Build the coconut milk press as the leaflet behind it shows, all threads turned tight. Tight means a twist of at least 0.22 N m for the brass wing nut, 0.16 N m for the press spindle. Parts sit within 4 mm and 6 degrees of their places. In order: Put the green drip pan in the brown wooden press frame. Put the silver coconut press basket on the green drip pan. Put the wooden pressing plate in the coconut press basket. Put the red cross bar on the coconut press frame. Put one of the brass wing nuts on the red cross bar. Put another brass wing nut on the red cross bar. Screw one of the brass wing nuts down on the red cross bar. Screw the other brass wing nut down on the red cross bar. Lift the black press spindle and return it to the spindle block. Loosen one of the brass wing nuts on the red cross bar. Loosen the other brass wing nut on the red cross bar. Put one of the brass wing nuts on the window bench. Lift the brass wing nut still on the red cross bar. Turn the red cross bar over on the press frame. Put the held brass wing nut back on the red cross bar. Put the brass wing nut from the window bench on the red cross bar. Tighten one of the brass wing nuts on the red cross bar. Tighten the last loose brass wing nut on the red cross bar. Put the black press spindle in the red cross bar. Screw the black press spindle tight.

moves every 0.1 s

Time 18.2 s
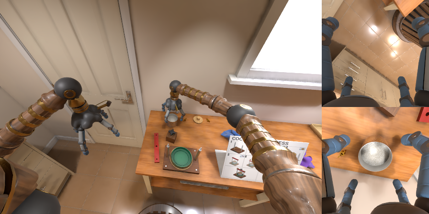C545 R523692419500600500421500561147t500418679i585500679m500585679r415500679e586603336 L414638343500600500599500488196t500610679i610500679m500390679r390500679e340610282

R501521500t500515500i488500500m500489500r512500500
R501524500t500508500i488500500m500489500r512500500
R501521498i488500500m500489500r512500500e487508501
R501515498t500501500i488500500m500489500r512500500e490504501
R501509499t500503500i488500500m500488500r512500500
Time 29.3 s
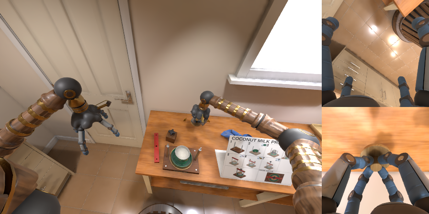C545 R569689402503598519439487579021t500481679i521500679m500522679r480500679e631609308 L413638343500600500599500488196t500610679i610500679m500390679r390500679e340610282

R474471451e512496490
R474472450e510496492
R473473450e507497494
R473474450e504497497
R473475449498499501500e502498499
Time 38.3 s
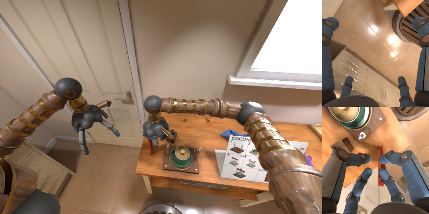C545 R492663347504600501400503504037t500471678i528500678m500528677r473500677e593599336 L414639343500600500599500488196t500610679i610500679m500390679r390500679e340610282

hold
hold
R502499498
R502499497
R502499497
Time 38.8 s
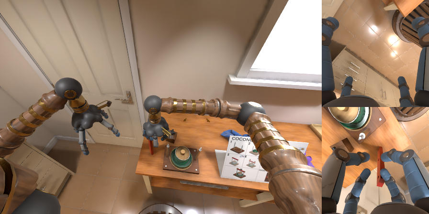C545 R492663347504600500400504505042t500469679i531500679m500531679r470500679e593599336 L414639343500600500599500488196t500610679i610500679m500390679r390500679e340610282

R503500497
R504500496
R504499495
R503499495
R503500495
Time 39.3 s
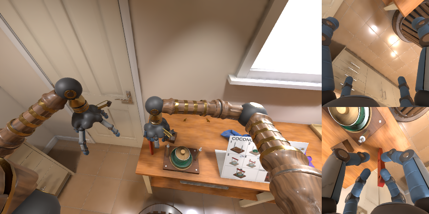C545 R494663345504600501400504505042t500469679i531500679m500531679r470500679e595599335 L414639343500600500599500488196t500610679i610500679m500390679r390500679e341610282

R504500495
R504499495
R504498495
R504495495
R504492495
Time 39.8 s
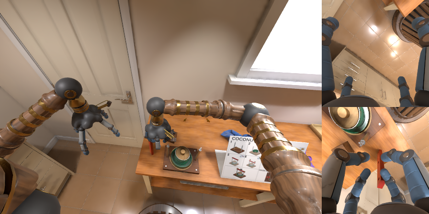C545 R495662343504600500400504505042t500469679i531500679m500531679r470500679e596599334 L414639343500600500599500488196t500610679i610500679m500390679r390500679e341610282

R503488497
R501485498
R500486499
R500489500
hold
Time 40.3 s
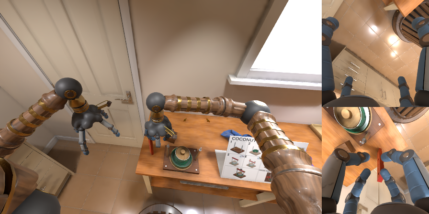C545 R495655343504600500400504505042t500469679i531500679m500531679r470500679e596596335 L414639343500600500599500488196t500610679i610500679m500390679r390500679e341610282

R501498499
R501499499
hold
R500499499500501500500t500497500i503500500m500503500r496500500
R497500501500508500500t500492500i509500500m500509500r491500500e497493503
R493500503501517501500t500486500i514500500m500514500r486500500e496483506
R489499506501525501500t500484500i516500500m500516500r484500500e491489506
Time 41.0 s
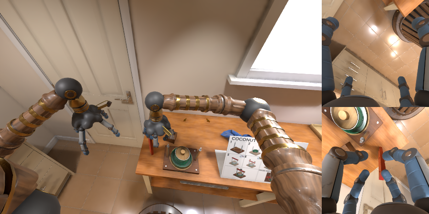C545 R493655344503600500402503518057t500461679i538500679m500538679r462500679e595592337 L414639343500600500599500488196t500610679i610500679m500390679r390500679e340610282

R486499508501531501500t500489500e488502504
R485500509501534502500m500507500e486509502
R485500509501535502500e486509502
R485499509500534502500e485508502
R486499508500532502500e485507502
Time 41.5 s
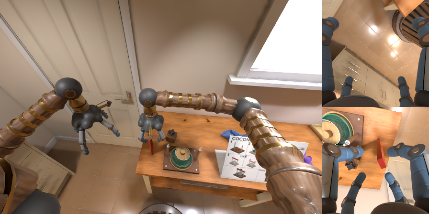C545 R485655350501600500432501574079t500450679i549500679m500550679r451500679e587595339 L414639343500600500599500488196t500610679i610500679m500390679r390500679e341610282

R490499506501526501500
R494500503501517501500
R497500501501508501500
hold
R501499499500500500500
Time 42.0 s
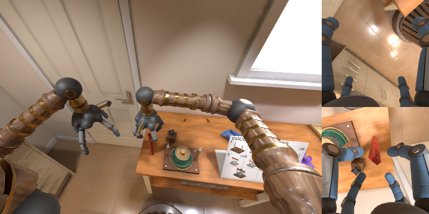C545 R481655352500600500456500590080t500450679i549500679m500550679r451500679e584597339 L414639343500600500599500488196t500610679i610500679m500390679r390500679e341610282

hold
R501500498t500503500i497500500m500497500r502500500
R502505498t500508500i491500500m500492500r508500500
R502511499t500512500i488500500m500488500r511500500
R502516499t500512500i488500500m500488500r512500500
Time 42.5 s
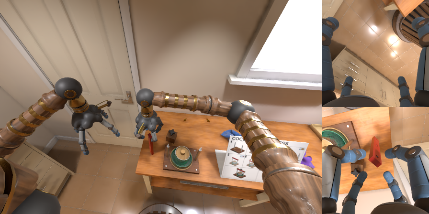C545 R481659352500600500456500590062t500460679i541500679m500541679r458500679e584599338 L414639343500600500599500488196t500610679i610500679m500390679r390500679e341610282

R501519498t500512500i487500500m500488500r512500500
R501517499t500512500i487500500m500488500r512500500
R501511499t500512500i487500500m500488500r512500500
R501505498t500507500i494500500m500488500r512500500
Rt500505500i493500500m500494500r506500500
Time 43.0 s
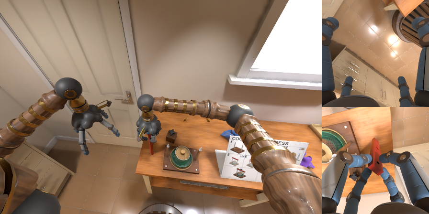C545 R481666352500600500456500590031t500475679i525500679m500526680r475500679e584603337 L414639343500600500599500488196t500610679i610500679m500390679r390500679e341610282

Rt500501499i498500499m500498499
Rt500505497i493500496m500494496r504500497
Rt500509495i489500493m500488493r509500494
Rt500511495i487500493m500485492r512500493
hold
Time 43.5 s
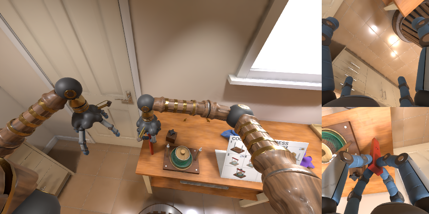C545 R481666352500600500456500590029t500476678i516500675m500525679r484500674e584603337 L414639343500600500599500488196t500610679i610500679m500390679r390500679e341610282

Ri494500497r505500498
Rt500510495m501485493r504500498
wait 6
R502495505500495500500
R503492513500488500500e500487504
R505492522500480500500e500483505
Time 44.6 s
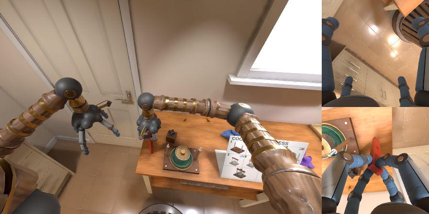C545 R482665355500600500448500585029t500476679i516500675m500525679r484500674e584601338 L414639343500600500599500488196t500610679i610500679m500390679r390500679e341610282

R506494530500474500500e499485505
R506496534500471501500i495499498e498485505
R506497534500470501500
R507498533501469500500
R506500532501470500500
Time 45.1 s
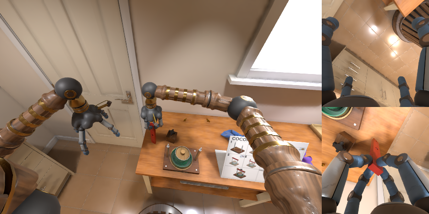C545 R485664374500600499411501545029t500476679i516500675m500525679r484500674e584593340 L414639343500600500599500488196t500610679i610500679m500390679r390500679e341610282

R505500529501474500500
R505501524501478500500e493493503
R504502514501486501500e496495502
R502503505501494501500
R502501501501498500500
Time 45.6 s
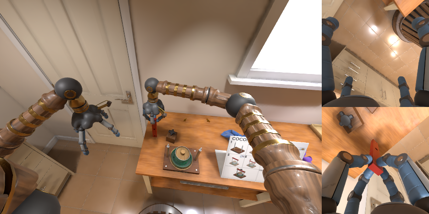C545 R487666385500600499401500512029t500476679i516500676m500525679r484500674e582591341 L414639343500600500599500488196t500610679i610500679m500390679r390500679e341610282

R501499499
hold
hold
Ri503500500r497500500
hold
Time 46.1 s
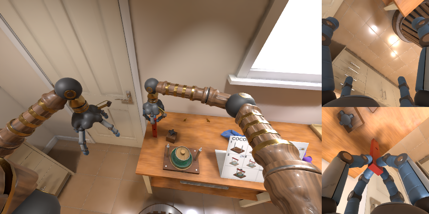C545 R487666385500600500401500512029t500476679i517500676m500525679r484500674e582591341 L414639343500600500599500488196t500610679i610500679m500390679r390500679e341610282

hold
Ri503500500r494500503
Ri503500500r494500503
Ri503500500r494500503
Ri503500500r494500503
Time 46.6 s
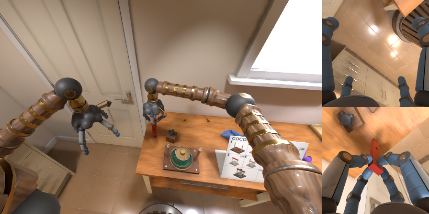C545 R487666385500600500401500512029t500476679i521500675m500525679r477500677e582591341 L414639343500600500599500488196t500610679i610500679m500390679r390500679e341610282

Ri503500500r493500503
Ri503500500r493500503
Ri503500500r493500503
Ri503500500r493500503
hold
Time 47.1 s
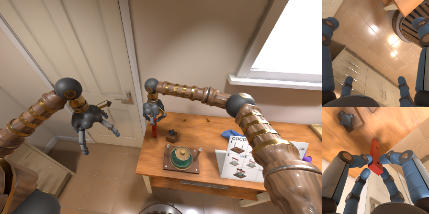C545 R487666385500600500401500512029t500476679i525500675m500525679r467500681e582591341 L414639343500600500599500488196t500610679i610500679m500390679r390500679e341610282

R501498497
R500498490
R499499483
R499500478
R499500476
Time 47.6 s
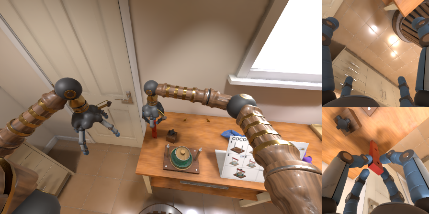C545 R486666379500600500401500512029t500476678i526500675m500525679r464500682e583592340 L414639343500600500599500488196t500610679i610500679m500390679r390500679e341610282

R498502475e501503499
R498503476e501503499
R498505476e502506498
R499506476e500508498
R499507477e500508498
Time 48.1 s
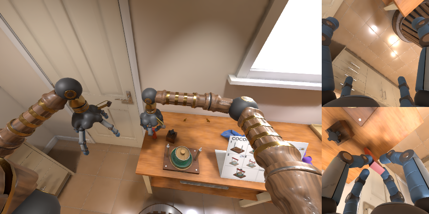C545 R484668367500600500401500512029t500477678i526500675m501525679r464500682e585595339 L414639343500600500599500488196t500610679i610500679m500390679r390500679e341610282

R498509477e499508498
R498510478e498509498
R498510479e498509498
R499510482e498508498
R499507485e498506499
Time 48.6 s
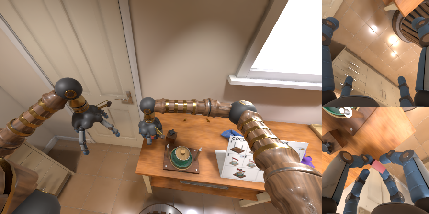C545 R483674355500600500401500512029t500477678i526500675m501525679r464500682e586599338 L414639343500600500599500488196t500610679i610500679m500390679r390500679e341610282

R500504491e498503500
hold
hold
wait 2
R501500499
hold
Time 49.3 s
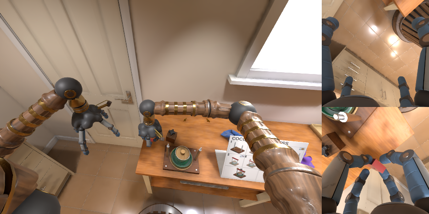C545 R482675353500600500401500512029t500477678i526500675m501525679r464500682e586599338 L414639343500600500599500488196t500610679i610500679m500390679r390500679e341610282

R501500500
hold
R501500499
hold
Ri506500502r497500500
Ri503500500
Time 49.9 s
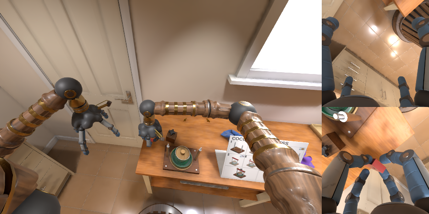C545 R482675353500600500401500512029t500477678i527500676m501525679r464500682e586600338 L414639343500600500599500488196t500610679i610500679m500390679r390500679e341610282

Ri503500500r493500502
Ri503500500r493500502
Ri504500501r493500502
Ri504500501r493500502
Ri504500501r493500501
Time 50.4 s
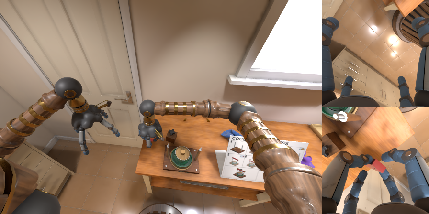C545 R482675353500600500401500512029t500477678i533500676m501525679r455500685e586600338 L414639343500600500599500488196t500610679i610500679m500390679r390500679e341610282

Ri504500501r493500501
Ri504500501r493500501
Ri504500501r493500501
Ri504500500r493500501
hold
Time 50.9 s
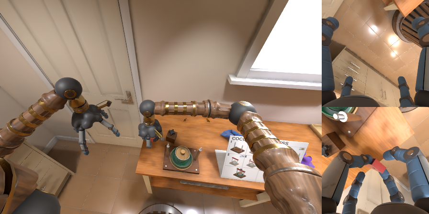C545 R482675353500600500401500512029t500477678i538500678m501525679r445500686e586600338 L414639343500600500599500488196t500610679i610500679m500390679r390500679e341610282

hold
R500504491502500500500
R499511483504500500500
R498516477506500499500
R498519475507500499500
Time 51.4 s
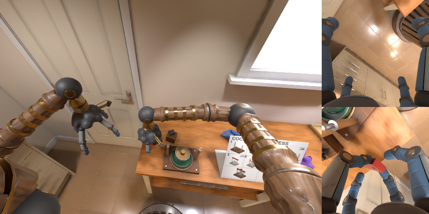C545 R482680348501600505401500512029t500477678i540500677m501525679r442500687e585602337 L414639343500600500599500488196t500610679i610500679m500390679r390500679e341610282

R498522475507500499500
R498524476507500499500e491512497
R498526478508500499500e490511498
R499527480508500499500
R499528481507499499500
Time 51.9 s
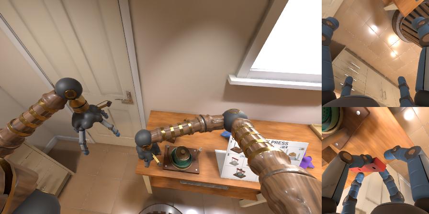C545 R480695336503598520401501512029t500477678i540500677m500525679r442500687e580610335 L414639343500600500599500488196t500610679i610500679m500390679r390500679e341610282

R499528484507500500500
R500529486507500500500
R500528488507500499500e487514495
R500522492506500499500e488510497
R500515495504500500500e493508497
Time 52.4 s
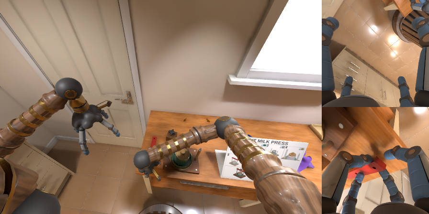C545 R480710330505594533401501512029t500477678i540500677m501525679r442500687e574619333 L414639343500600500599500488196t500610679i610500679m500390679r390500679e341610283

R500511496502500500500e496506498
R501508497502500500500
R501504498
hold
hold
R501498499t500507497i504500501m500489495r494500501
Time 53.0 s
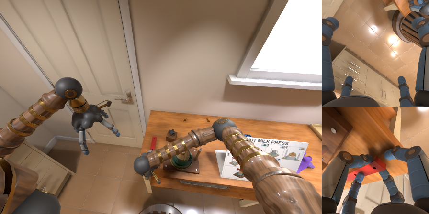C545 R479714329505593536401500512029t500477678i540500677m500525679r442500687e573621332 L414639343500600500599500488196t500610679i610500679m500390679r390500679e341610283

Rt500502499i501500500m500496498r498500500
R501496499498500500500t500499500m500501500r501500500
R501493500497500500500t500499500m500501500r502500499
R501489500497500501500t500498500i501500500m500502500r499500499
R501486499498501501500t500491500i506500501m500508500r504500498
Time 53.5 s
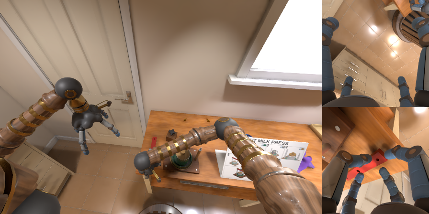C545 R480710330504595532401500513033t500474679i542500677m501527679r441500686e574619332 L414639343500600500599500488196t500610679i610500679m500390679r390500679e341610283

R501480503498506502500t500485500i513500501m500514500r507500495
R502475509495513504500t500481500i518500501m500518500r506500494
R504474521492520506500t500481500i520500501m499520500r499500495e518499497
R505477533490526508500t500484500i517500500m499517500r495500497e519501495
R506491542489529507500i509500500r497500499e515508492
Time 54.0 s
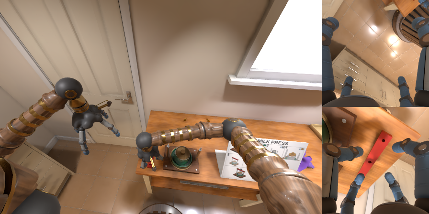C545 R481699341503598517412494547083t500448679i565500679m500551679r444500680e582619331 L414639343500600500599500488196t500610679i610500679m500390679r390500679e341610283

R506507544489529506500i503500500m500506500r500500499e506514491
R504519535490525505500i498500500
R503524522492520503500i496500500
R502521510495514501500i495500500
R501514502498509501500i495500500
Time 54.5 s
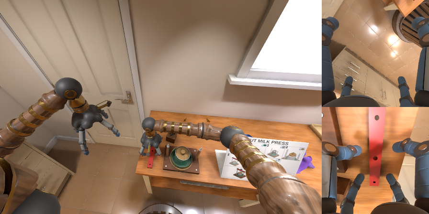C545 R482709354500600500437500578090t500446679i563500679m500555679r445500679e582628325 L414639343500600500599500488196t500610679i610500679m500390679r390500679e341610282

R501507499i495500500
Ri495500500
Ri495500500
R501499499500500500500i495500500
hold
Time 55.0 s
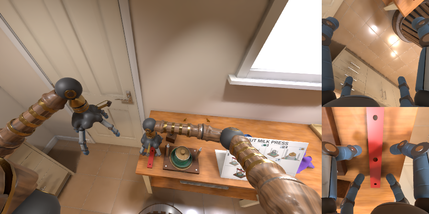C545 R482710355500600500439500579090t500445679i556500679m500555679r445500679e582629325 L414639343500600500599500488196t500610679i610500679m500390679r390500679e341610282

R501500499t500502500m500497500r503500500
R501506499t500508500i493500500m500491500r508500500
R501511499t500512500i488500500m500488500r512500500
R501513498t500512500i488500500m500487500r512500500
R501512498t500512500i488500500m500487500r512500500e496502500
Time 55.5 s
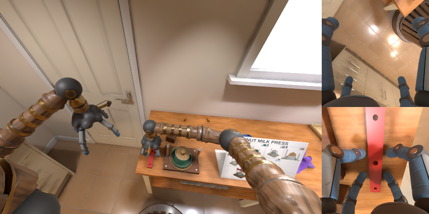C545 R482715354500600500439500579065t500458679i544500679m500542679r457500679e581631323 L414639343500600500599500488196t500610679i610500679m500390679r390500679e341610282

R501509499t500512500i488500500m500487500r512500500
R501505500t500507500i488500500m500494500r511500500
R500502499t500502500i495500500m500499499r506500500
Rt500503499i497499499m499494498r503500499
Rt500509496i490499495m499485494r511501495
Rt500515494i481498491m499477491r518501491
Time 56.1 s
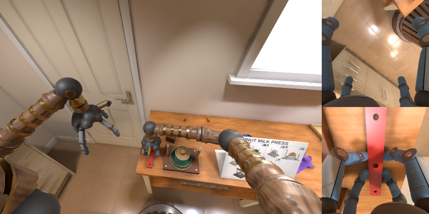C545 R482717355500600500439500579049t500466679i535501679m501534679r466499679e581631323 L414639343500600500599500488196t500610679i610500679m500390679r390500679e341610282

Rt500516492i479498489m498477489r521502489
R501499499t500515493i481496491r518504491
Ri482493491m494482491r516506492
Ri483491492m493482492r515508493
Rm492483492
hold
Ri483489492r515509493
Rm491482492r515510493
Ri482488492
hold
R501498498i482486492m490482492r515511493
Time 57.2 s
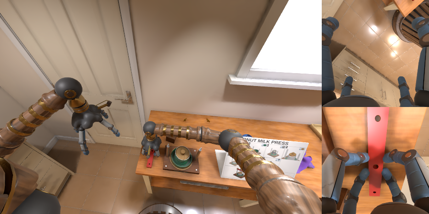C545 R482718355500600500439500579042t500469678i532504677m504530678r470496677e581631323 L414639343500600500599500488196t500610679i610500679m500390679r390500679e341610282

hold
R501498499i482485491m489482491r515512493
hold
R501494499m488482491r515513493
R501486499
R500477499500496500500
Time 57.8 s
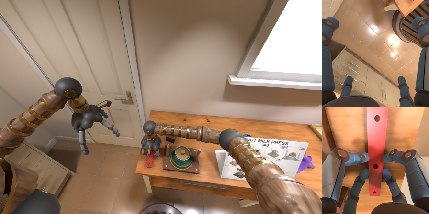C545 R482715354500600500439500579042t500468678i532503678m504530678r470497677e582631324 L414639343500600500599500488196t500610679i610500679m500390679r390500679e341610282

R500469499500491500500t501513494m486482491r515514493
R498460499500484500500e500476515
R497450499500478500500e499467519
R498442498500475500500t501514494m486482491r516515492e500463520
R502438496500473500500e503462518
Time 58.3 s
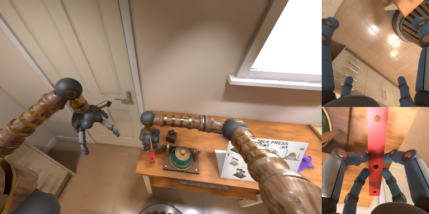C545 R481692354500600501416499555042t500468678i532503678m504530678r470497677e583617331 L414639343500600500599500488196t500610679i610500679m500390679r390500679e341610282

R510438493499472500500e510463514
R520440490499473500500t501514493m485482491e519465509
R532447487500473500500e529468503
R542454486500473500500e538471497
R550465485499472500500e545475490
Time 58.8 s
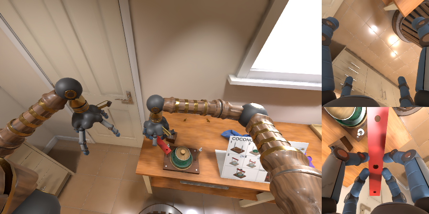C545 R494661349499600501400499505042t500469678i532504678m504530678r470497677e598598334 L414639343500600500599500488196t500610679i610500679m500390679r390500679e341610282

R556476485499471499500e550481483
R559488485499471499500e552487476
R560499485499471500500e556492468
R556508487499473500500e550496466
R546516490500478499500e538500470
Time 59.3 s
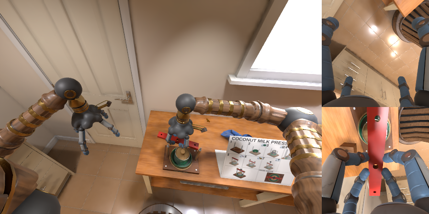C545 R525657341499600500413499451042t500469678i532504678m504530678r470497677e627592319 L413639343500600500599500488196t500610679i610500679m500390679r390500679e340610282

R531518493500484499500e524501479
R516516496500490499500
R506510498
R502504499
R501500498500500500500
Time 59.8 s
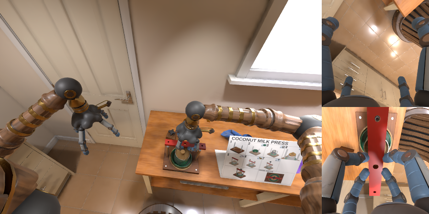C545 R533665340500600500422500437042t500469678i532504678m504530678r470497677e634593312 L413639343500600500599500488196t500610679i610500679m500390679r390500679e340610282

R501498498t501514493m485482490
Rt501514493
R501500499499500500500t501514493
R501502499t501514493
R500503499499500500500t501514493
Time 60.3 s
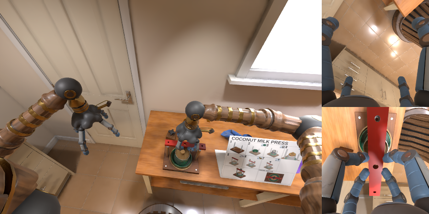C545 R533666339499600499422499437042t500469678i532504678m504530678r470497677e634594312 L413639343500600500599500488196t500610679i610500679m500390679r390500679e340610282

R500504499t501514493
R501504499t501514493
R502504499t501514493
R501503498500500501500t502514493
R501503498t502514493
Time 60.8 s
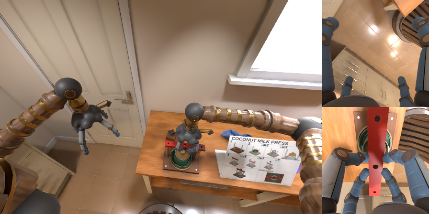C545 R533669339499600498422498437042t500469678i532504678m503530678r470497677e634596311 L413639343500600500599500488196t500610679i610500679m500390679r390500679e340610282

R501504499t502514493
R501504499t502514493
R501504499t502514493
R501504498t502514493
R501504498t502514493
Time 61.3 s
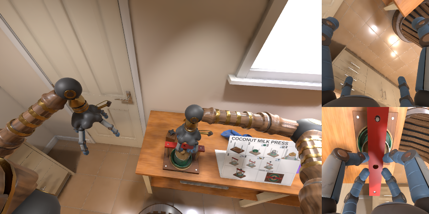C545 R533672339499600498422498437042t500469678i532504678m503530678r470497677e634597311 L413639343500600500599500488196t500610679i610500679m500390679r390500679e340610282

R501503499t502514493
R501503499t502514493
R501504498t502514493
R501503498t502514493
Rt502514493
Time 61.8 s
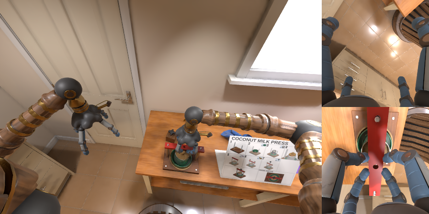C545 R533674339499600498422498437042t500469678i532504677m503530678r470497677e634599310 L413639343500600500599500488196t500610679i610500679m500390679r390500679e340610282

Rt502514493
Rt502514493
Rt502514493
R501501499t501507497i491496496m496490496r508504497
R501500499t500500501i499500500m500499500r501500500
R501499499t500499500i501500500m500501500r499500500
R501498499t500498500i501499500m499502500r498501500
R501494499t500498500i502498500r497501500
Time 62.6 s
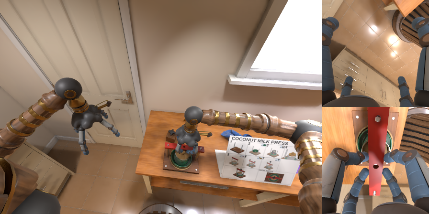C545 R533674339499600498422498437046t500467678i534505678m505532679r469496677e634598310 L413639343500600500599500488196t500610679i610500679m500390679r390500679e340610282

R501487498t500497500i502498500m498502500r497501500
R501481500500501500500t500491500i509497500m497510500r490502501
R502479504500503500500t500492500i508497500m497510500r491502501
R504481515500508500500i506497501r493502501
R508484530500514499500e497488507
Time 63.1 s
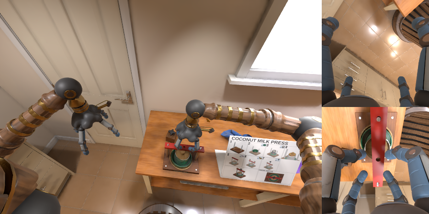C545 R534665343499600499419498442064t500458679i542501678m501542678r459499678e634594312 L413639343500600500599500488196t500610679i610500679m500390679r390500679e340610282

R511487544500519499500m499501500r499501500
R513490555500523500500r499501500
R514496559500526500500
R515502560501528500500e486499512
R515511558501528499500e484501513
